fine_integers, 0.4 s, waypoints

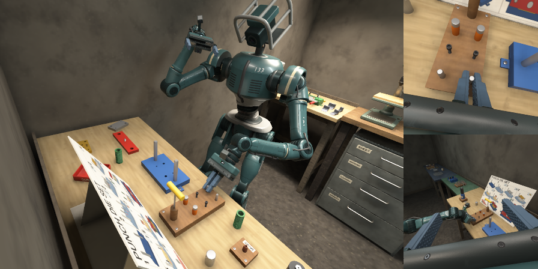R 356 -111 459, 66 72 -21, 75 -65 14, 110. L 611 166 43, 67 -14 -73, -20 -98 0, 8. Base. Camera 1111 440 594, -72 -48 -50, -60 79 11
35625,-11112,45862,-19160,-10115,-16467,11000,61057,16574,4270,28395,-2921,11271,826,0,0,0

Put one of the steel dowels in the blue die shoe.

35623,-11111,45862,-19159,-10116,-16467,11000,61042,15479,8711,28299,-3160,11249,43,0,0,0
